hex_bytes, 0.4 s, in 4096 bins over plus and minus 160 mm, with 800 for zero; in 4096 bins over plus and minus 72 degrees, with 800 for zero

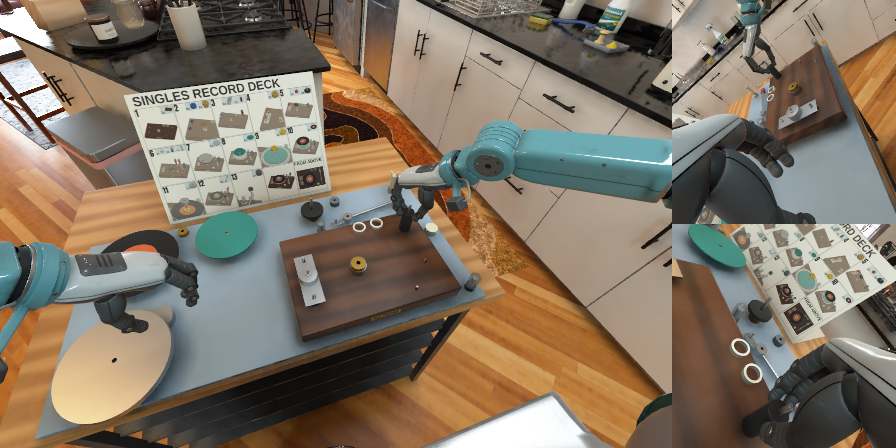R 155 456 436, 1 100 0, -71 1 70, 18, tips 14 30 124, 24 63 125, 6 63 125. L -239 388 183, -1 100 0, -74 0 -67, 50, tips 15 -15 124, 24 -80 125, 6 -79 125. Base. Head -18 49. Camera 560, 0 75 66, 100 0 0

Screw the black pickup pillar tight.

7FF80480180480DC48F748017DF81580780E8078028178008008008008008008007BE800800800800800800800800800800800800800800
